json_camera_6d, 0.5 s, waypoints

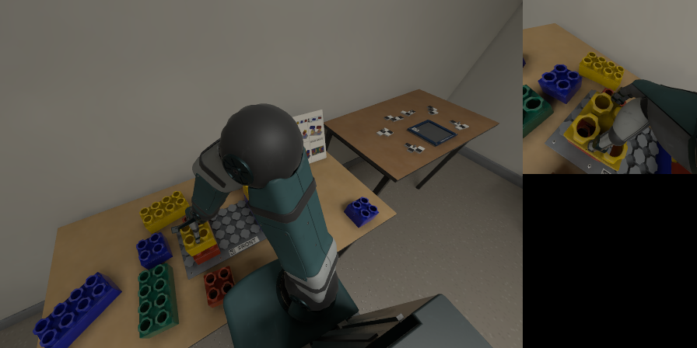R -250 209 708, -13 84 52, -51 -51 69, 83, tips 15 -2 125, 21 96 126, 4 97 125. Base. Camera 856, 0 -66 -75
{"arm": {"position": [-0.250, 0.209, 0.708], "rotation": [-0.853, 0.176, -0.492, -0.506, -0.511, 0.695], "gripper": 0.083, "thumb": [0.015, -0.002, 0.125], "index": [0.021, 0.096, 0.126], "middle": [0.004, 0.097, 0.125]}, "base": [0.000, 0.000, 0.000]}

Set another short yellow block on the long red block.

{"arm": {"position": [-0.252, 0.229, 0.729], "rotation": [-0.858, 0.166, -0.486, -0.497, -0.506, 0.705], "gripper": 0.068, "thumb": [0.015, 0.015, 0.126], "index": [0.021, 0.086, 0.127], "middle": [0.004, 0.089, 0.125]}, "base": [0.000, 0.000, 0.001]}
